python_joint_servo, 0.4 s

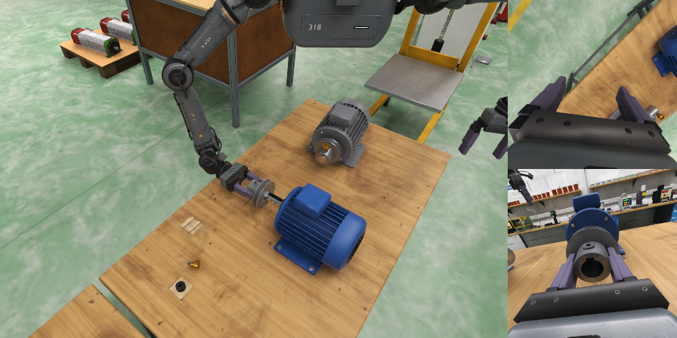R joints 18 51 -101 71 64 41 -114, 341 -237 90, 60 80 0, 80 -60 0, 55. L joints -12 94 -1 126 -66 -2 -56, 351 405 283, 13 -13 -98, -3 -99 13, 94. Torso joints 652. Base. Camera 1057 -233 924, -70 -1 -72, -2 100 0
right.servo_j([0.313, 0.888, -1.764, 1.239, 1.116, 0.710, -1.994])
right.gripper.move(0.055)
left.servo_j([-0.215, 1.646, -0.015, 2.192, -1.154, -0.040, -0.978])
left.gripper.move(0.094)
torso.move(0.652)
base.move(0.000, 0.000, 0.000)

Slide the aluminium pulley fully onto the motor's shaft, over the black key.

right.servo_j([0.352, 0.847, -1.767, 1.249, 1.068, 0.673, -2.024])
right.gripper.move(0.045)
left.servo_j([-0.221, 1.647, -0.010, 2.191, -1.152, -0.040, -0.978])
